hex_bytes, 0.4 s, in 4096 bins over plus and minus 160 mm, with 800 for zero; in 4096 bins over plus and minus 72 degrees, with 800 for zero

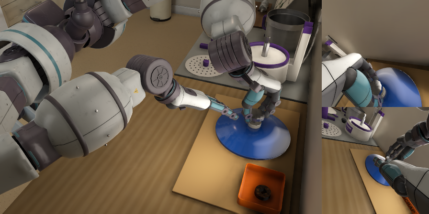R 76 608 639, 1 100 -1, 95 -1 31, 35, tips 73 128 92, 38 177 120, 6 190 126. L 272 590 681, 0 100 0, -89 0 -46, 39, tips 21 -28 153, 30 -87 155, 6 -87 154. Base. Camera 676, 0 64 77, 100 1 0

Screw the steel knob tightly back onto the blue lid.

800800800800800800B4A8008008008008008008008008007F281A8007FC7FBC33CBE800800800800800800800800800800800800
